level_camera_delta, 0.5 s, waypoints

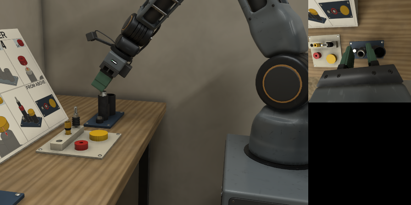R -150 201 967, -56 83 4, 7 0 100, 34. Camera 318, 1 25 97, 100 -3 0

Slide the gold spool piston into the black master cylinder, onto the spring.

R464489399500476500500
